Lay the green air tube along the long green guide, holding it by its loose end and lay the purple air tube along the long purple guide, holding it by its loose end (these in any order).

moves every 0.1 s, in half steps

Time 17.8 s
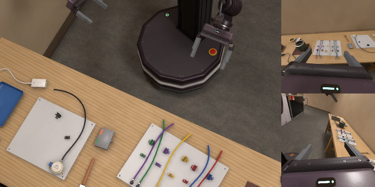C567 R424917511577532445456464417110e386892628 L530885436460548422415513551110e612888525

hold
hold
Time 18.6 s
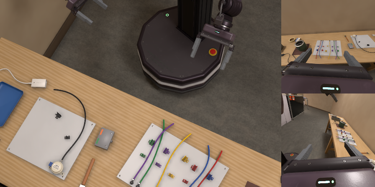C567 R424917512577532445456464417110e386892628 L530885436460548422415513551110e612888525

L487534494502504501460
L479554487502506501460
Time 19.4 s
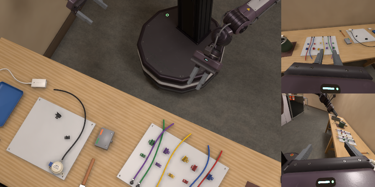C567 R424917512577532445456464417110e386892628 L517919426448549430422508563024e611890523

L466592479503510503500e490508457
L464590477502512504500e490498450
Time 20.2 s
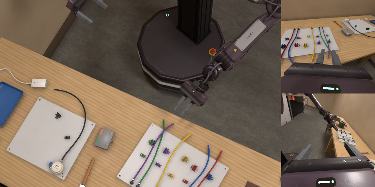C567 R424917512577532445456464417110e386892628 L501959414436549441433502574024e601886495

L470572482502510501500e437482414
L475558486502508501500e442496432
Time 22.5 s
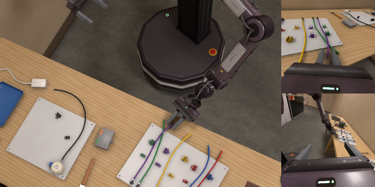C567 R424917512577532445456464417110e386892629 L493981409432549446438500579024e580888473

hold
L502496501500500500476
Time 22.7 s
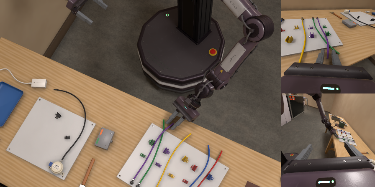C567 R424917512577532445456464417110e386892629 L493981408432549446438500578024e580888473

hold
L500498503
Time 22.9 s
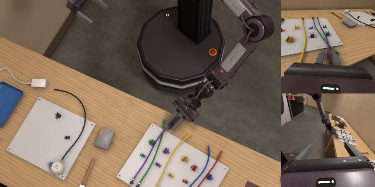C567 R424917512577532445456464417110e386892629 L493981408432549446438500578022e581888473

hold
hold
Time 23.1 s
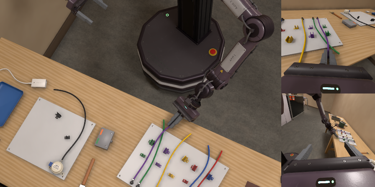C567 R424917512577532445456464417110e386892629 L493981408432549446438500578004e580888473

hold
hold
hold
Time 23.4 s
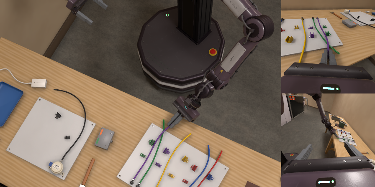C567 R424917512577532445456464417110e386892629 L493981408432549446438500578004e580888473

L500480503500494500500
L499460502501486498500
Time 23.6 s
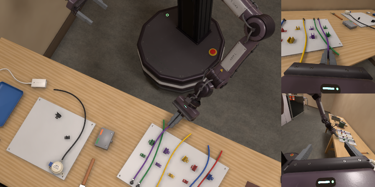C567 R424917511577532445456464417110e386892629 L493979408433549444435500576004e581888473

L501452496503476497500
L508452491503468497500
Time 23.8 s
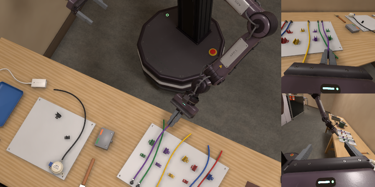C567 R424917512577532445456464417110e386892629 L493973407440551438428500569004e584886475

L521464481503464497500
L532478472503464497500
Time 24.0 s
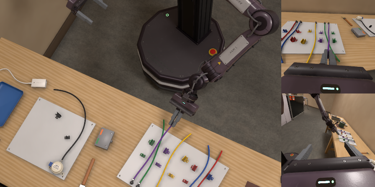C567 R424917512577532445456464417110e386892629 L496970405450552431419500558004e586885476

L536492467503464497500
L532500469504464498500
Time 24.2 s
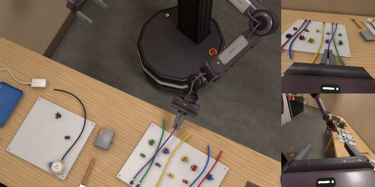C567 R424917512577532445456464417110e386892629 L500970401460553425412500547004e585885476

L517502480503466500500
L505504491501470498500
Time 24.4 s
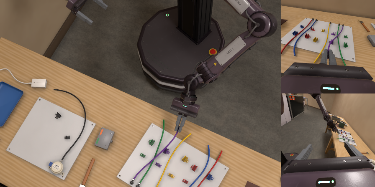C567 R424917512577532445456464417110e386892629 L502970399470554422407499536004e583885475

L497506500503478497500
L493504505501484498500
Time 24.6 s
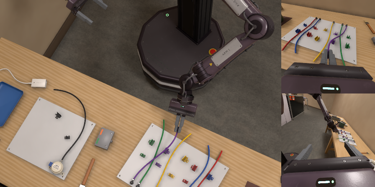C567 R424917512577532445456464417110e386892629 L501971399476555420404500528004e581886473

hold
L497500503500498500500
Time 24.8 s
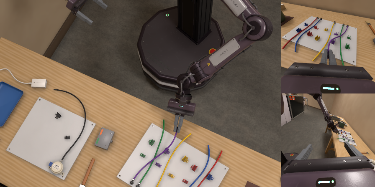C567 R424917512577532445456464417110e386892629 L501971399478555419403500526004e579886472

L500498503
hold
L500498503
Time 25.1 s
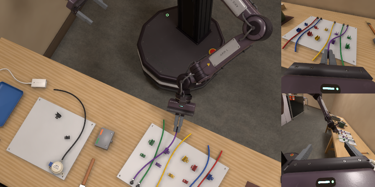C567 R424917512577532445456464417110e386892629 L501971399478555419403500526004e579887472

L498506506503500500500
L495514509506500500500
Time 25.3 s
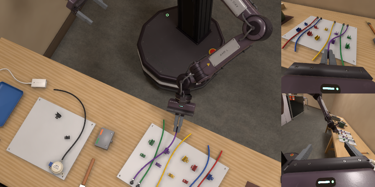C567 R424917512577532445456464417110e386892629 L500972399478556420403500526004e579887472

L492518509507500498500
L492518512508500497500
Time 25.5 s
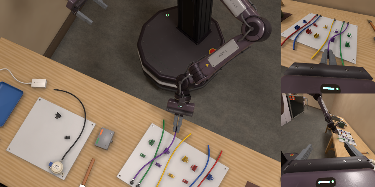C567 R424917512577532445456464417110e386892629 L499974400479558422403500526004e578887471

L492518512511500496500
L494520510517500496500
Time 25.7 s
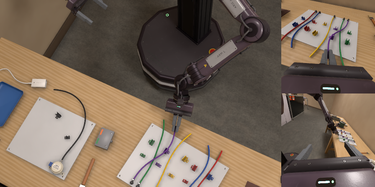C567 R424917512577532445456464417110e386892629 L499977401480562424403500526004e577887470

L496520507522500493500
L500516506525504492500
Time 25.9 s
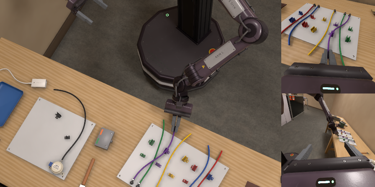C567 R424917512577532445456464417110e386892629 L498979402481568429404500526004e575888469

L510508501517514496500
L515502497507526498500
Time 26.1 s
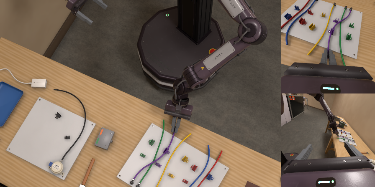C567 R424917512577532445456464417110e386892629 L499981402479573435405500531004e575887469

L517500496501532498500
L514498496500534500500
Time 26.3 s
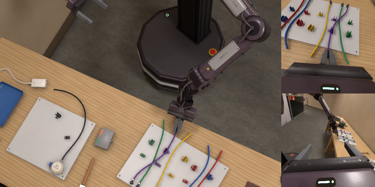C567 R424917512577532445456464417110e386892629 L501981401472574439409500542004e578886471

L514498496499536502500
L515496495499534502500
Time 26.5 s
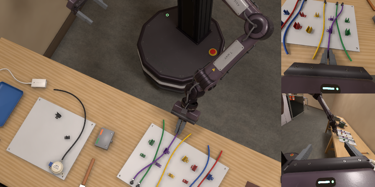C567 R424917512577532445456464417110e386892629 L502981401464574443416500554004e581886473

L514496493500532500500
L512498495500530500500
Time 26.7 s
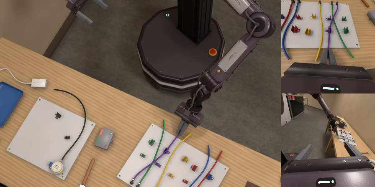C567 R424917512577532445456464417110e386892629 L503981400457574448423500564004e583885474

L507498498500520500500
hold
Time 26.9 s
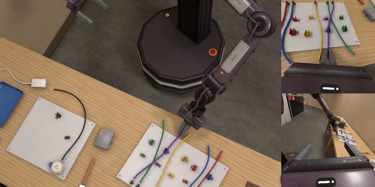C567 R424917512577532445456464417110e386892629 L504981399453574452429500570004e583885474

hold
hold
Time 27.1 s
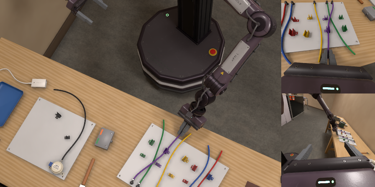C567 R424917512577532445456464417110e386892629 L504981399453574452429500571004e583885474

hold
L502498501500500500511
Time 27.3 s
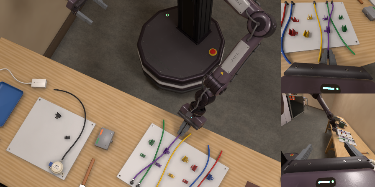C567 R424917512577532445456464417110e386892629 L504981399453574452429500571004e583885474

hold
hold
